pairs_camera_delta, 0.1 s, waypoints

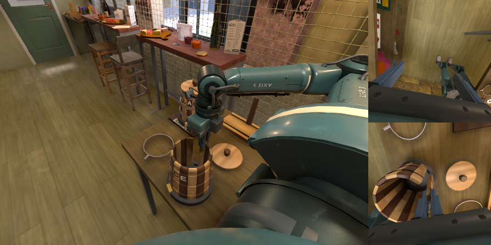R 61 61 517, 0 75 66, 69 -48 54, 7. L -535 169 -3, 0 75 66, 73 -45 51, 110. Base. Head -43 41. Camera 1422, 0 -75 -66

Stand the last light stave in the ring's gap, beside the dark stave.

R: position x=+0 y=+8 z=+7 rotation rx=-0.2 ry=+0.0 rz=+0.0 grip=-7 | L: position x=+0 y=+0 z=+0 | base forward=+0 left=+0 turn_left=+0.0 | head pan=+0.1 tilt=+0.0
